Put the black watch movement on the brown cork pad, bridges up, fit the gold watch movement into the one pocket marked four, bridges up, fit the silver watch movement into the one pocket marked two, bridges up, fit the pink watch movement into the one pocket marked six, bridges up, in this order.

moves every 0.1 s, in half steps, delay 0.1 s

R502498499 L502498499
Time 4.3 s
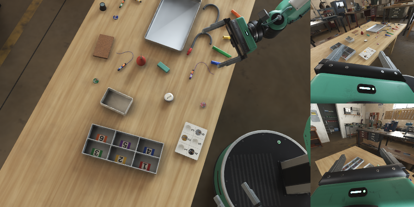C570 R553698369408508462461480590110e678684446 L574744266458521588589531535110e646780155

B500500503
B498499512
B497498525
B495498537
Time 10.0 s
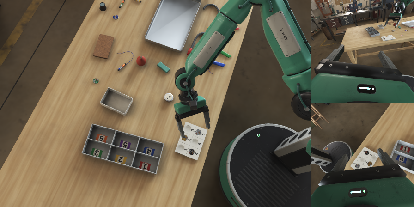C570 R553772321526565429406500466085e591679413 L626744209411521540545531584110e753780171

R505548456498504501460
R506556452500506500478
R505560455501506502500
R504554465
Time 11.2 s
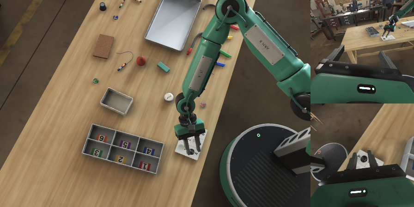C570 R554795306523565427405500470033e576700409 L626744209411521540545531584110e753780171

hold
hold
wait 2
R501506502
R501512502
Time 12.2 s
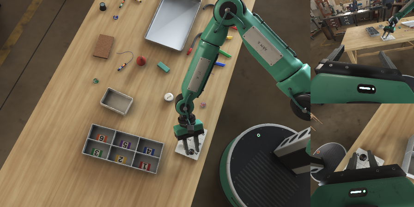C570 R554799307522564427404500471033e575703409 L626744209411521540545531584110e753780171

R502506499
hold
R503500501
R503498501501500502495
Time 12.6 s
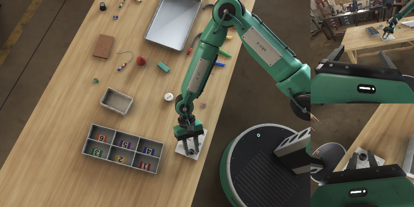C570 R554800307522564427404500471033e575703409 L626744209411521540545531584110e753780171

hold
R502498499500500500495
hold
R501498502500500500495
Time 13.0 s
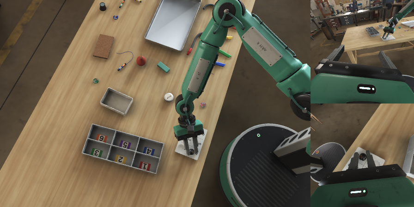C570 R554800307522564427404500471025e575703409 L626744209411521540545531584110e753780171

R501498502
R502498499500500500495
hold
hold
R503498501
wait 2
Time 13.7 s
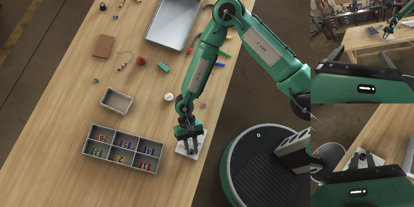C570 R554800307522564427404500471025e575703409 L626744209411521540545531584110e753780171

R502494499
R503488501
R503482501
R501476502500502500500
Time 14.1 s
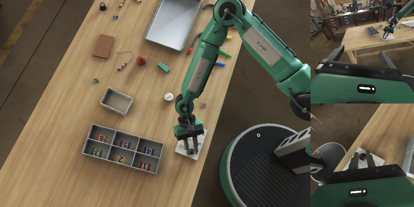C570 R554798307522564427404500471025e575702409 L626744209411521540545531584110e753780171

R497466505500506500500
R493454511500510500500
R479440527500514500500
R466432546500518500500
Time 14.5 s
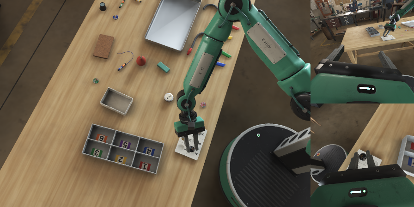C570 R551789310517565426402500478025e580693410 L626744209411521540545531584110e753780171

R453438563500522500500
R443448572500526500500
R437460579500530500500
R431470582500532500500
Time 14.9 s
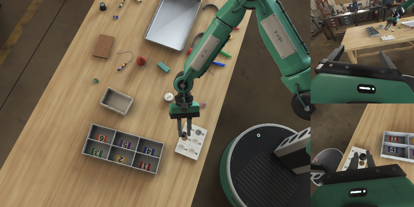C570 R540778324503565424400500497025e590683414 L626744209411521540545531584110e753780171

R432478584500534500500e532478509
R433484586500534500500e525484507
R433488586500536500500
R432490584500538500500
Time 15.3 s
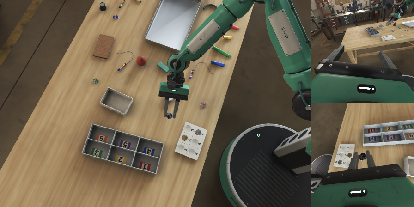C570 R525774343484564425402500522025e597679416 L626744209411521540545531584110e753780171

R434494584500538500500
R434496584500538500500
R433498582500538500500
R435498581502538499500
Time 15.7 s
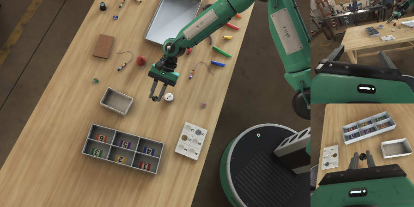C570 R510773360464564432412501548025e599680418 L626744209411521540545531584110e753780171

R437498580502540499500
R437498580501540502500
R437498580501538502500e489506497
R436500583500538500500
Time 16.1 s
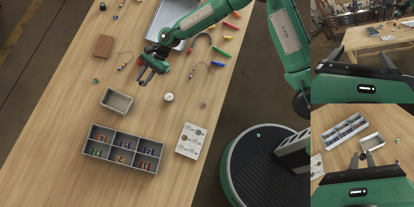C570 R496773378446564445429501570025e598682418 L626744209411521540545531584110e753780171

R436500583502538499500
R435498585500540500500
R433498588500538500500
R433500588500538500500
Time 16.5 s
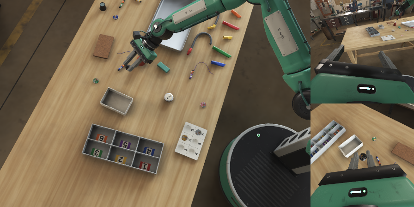C570 R481774396434565462451501587025e593684416 L626744209411521540545531584110e753780171

R433504586502536499500
R433508586502534499500
R435514587501532502500
R436522585501530502500
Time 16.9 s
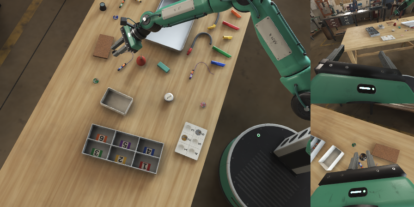C570 R467775414427565479474501597025e584690412 L626744209411521540545531584110e753780171

R440532577500526500500
R448540567502522499500
R465544549503518501500
R480542531501514502500
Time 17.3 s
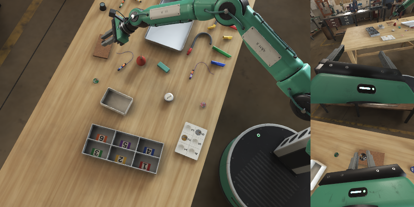C570 R455784429425565492490501599025e574703408 L626744209411521540545531584110e753780171

R492534515500508500500
R498524507500506500500
R501518502
R503512501
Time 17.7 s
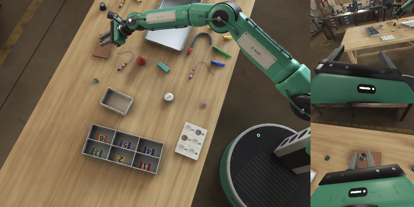C570 R454790431424565495495501600025e572709407 L626744209411521540545531584110e753780171

R502506499500502500500
hold
hold
R504496501
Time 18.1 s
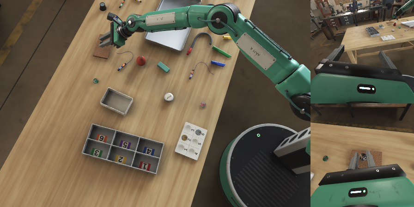C570 R453791431424565496496501600025e572710407 L626744209411521540545531584110e753780171

hold
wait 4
R504496499
hold
hold
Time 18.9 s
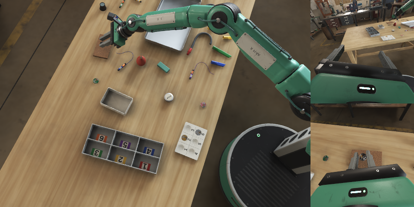C570 R454791431424565496496501600025e572710407 L626744209411521540545531584110e753780171

R502496499
hold
hold
R503502501
R503510503
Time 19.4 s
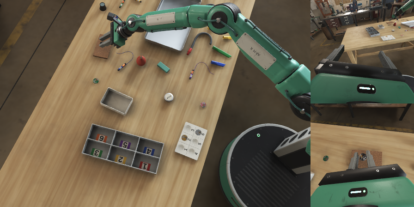C570 R454791431424565496496501600025e572710407 L626744209411521540545531584110e753780171

R502516506
R502518506
R501516504
R503512503
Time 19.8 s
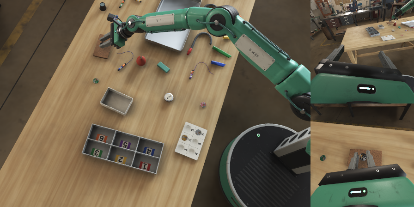C570 R453795432424565496496501600025e571714407 L626744209411521540545531584110e753780171

R503508501
R502506499
R502502499
R504502501
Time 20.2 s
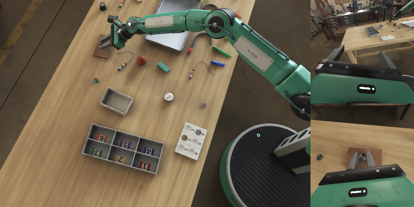C570 R453797432424565496496501600025e571716406 L626744209411521540545531584110e753780171

hold
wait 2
R504500499
R504498499
hold
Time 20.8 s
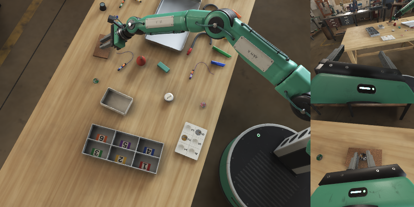C570 R453797432424565496496501600025e571716406 L626744209411521540545531584110e753780171

R504498501500500500510
R504498501500500500508
hold
R502494499
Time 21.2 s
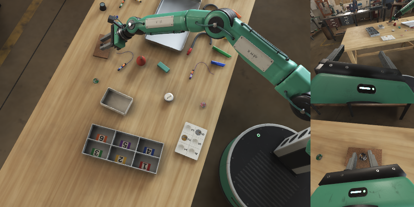C570 R453797432424565496496501600033e571716406 L626744209411521540545531584110e753780171

hold
hold
hold
R504490501
R504482499500498500500
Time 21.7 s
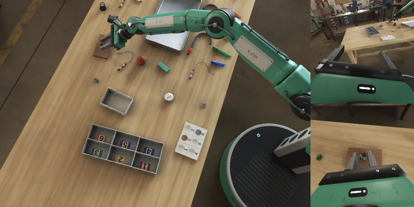C570 R453797432424565496496501600033e571716406 L626744209411521540545531584110e753780171

R506470498500496500500
R508462493500494500500
R515446483502490499500
R526434469502486499500
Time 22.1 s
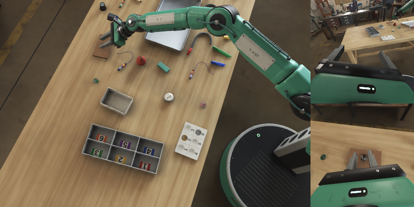C570 R454791431424565494492501600033e573708407 L626744209411521540545531584110e753780171

R543432451500480500500
R559440433500476500500e540416515
R568452422502472499500
R569464418502468499500
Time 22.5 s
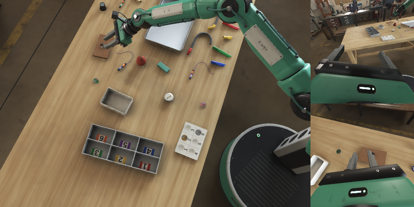C570 R463778420426565484478499598033e581691411 L626744209411521540545531584110e753780171

R572472415499466498500
R572480415499464498500
R573484412502462499500
R573490412502462499500
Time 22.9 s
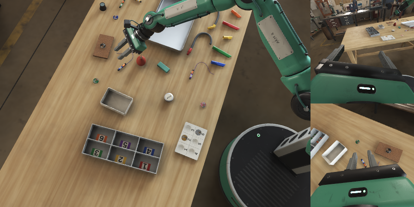C570 R478773402433566467455499589033e591682415 L626744209411521540545531584110e753780171

R573492412501462497500
R574494414501460497500e516476499
R572496417501460497500e511478496
R572498415501460497500e510484497
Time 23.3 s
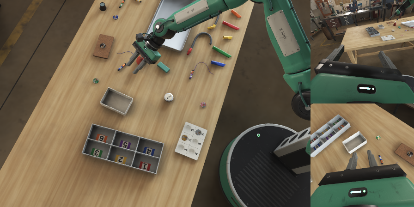C570 R493772384445568451433498574033e596677415 L626744209411521540545531584110e753780171

R570498417502460499500e508488498
R570498417502460499500e505488496
R572500417501462497500e500488494
R572500417501462497500e495488491
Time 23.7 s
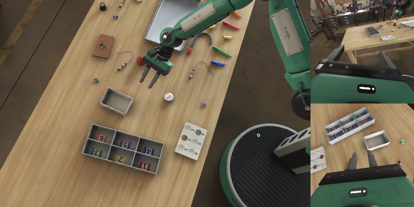C570 R508773367461569439415498552033e598674415 L626744209411521540545531584110e753780171

R574502416502462499500e493490492
R574506416502462499500e489494491
R576510415499462498500e482500491
R574514416499464498500
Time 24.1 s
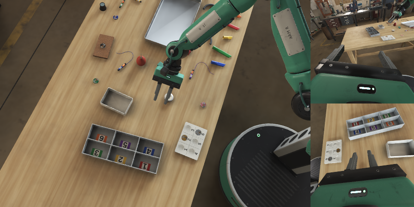C570 R523774349479571432404498527033e596672413 L626744209411521540545531584110e753780171

R572520417502468499500
R571526419502470499500
R567538427501472497500
R559548435499476498500
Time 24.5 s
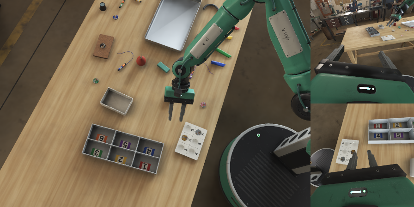C570 R536779334495571430400499506033e592674411 L626744209411521540545531584110e753780171

R543552451500482500500
R530548468500486500500
R517540482500490500500
R510530491500494500500
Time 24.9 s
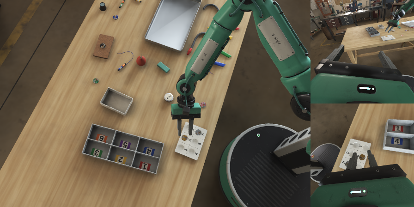C570 R546791322506571430400500491033e582684409 L626744209411521540545531584110e753780171

R505522496500496500500
R504516499
R503510501502498499500
R503506501
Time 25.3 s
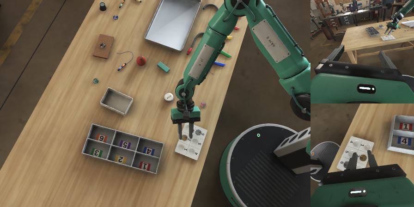C570 R547795321508571430401500488033e580688409 L626744209411521540545531584110e753780171

hold
hold
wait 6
R503500501
hold
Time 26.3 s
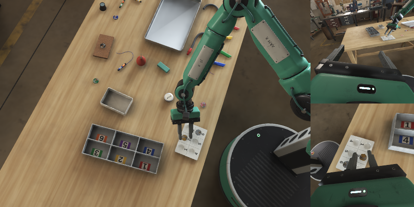C570 R547796322509572431401500488033e580688409 L626744209411521540545531584110e753780171

hold
hold
R502502499
R502508499
R502512499
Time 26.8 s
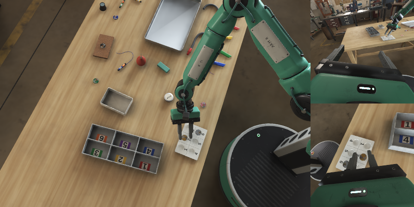C570 R547797322509572431401500488033e579689409 L626744209411521540545531584110e753780171

R503510501
R503506501
R502504499499500503500
R502504499
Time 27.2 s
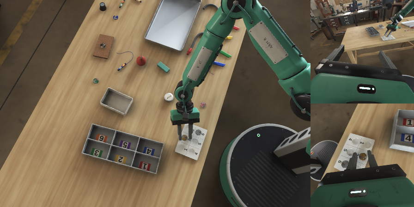C570 R547799322509572431401500487033e579691409 L626744209411521540545531584110e753780171

hold
hold
R502500499500502500495
hold
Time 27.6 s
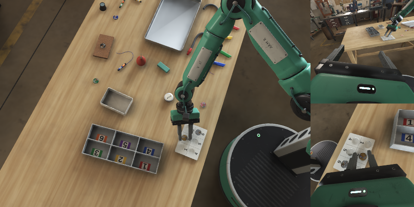C570 R547800322508571431401499488029e579691409 L626744209411521540545531584110e753780171

R502500499500500500495
hold
R503500501500500500495
hold
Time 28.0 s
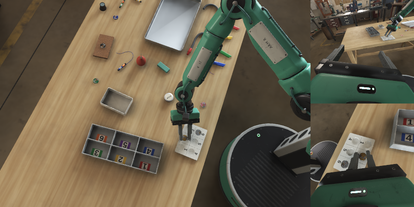C570 R547800322508571430401500488025e579691409 L626744209411521540545531584110e753780171

R503500501500500500495
R502500499500500500504
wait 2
R502496499
R502492499
R502486499
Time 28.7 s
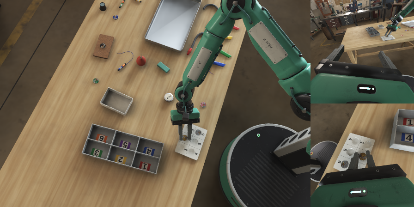C570 R547800321508571430401500488024e579691409 L626744209411521540545531584110e753780171

R503480497501498502500
R508476487501494502500e497482490
R516476476500490500500
R522484462500486500500
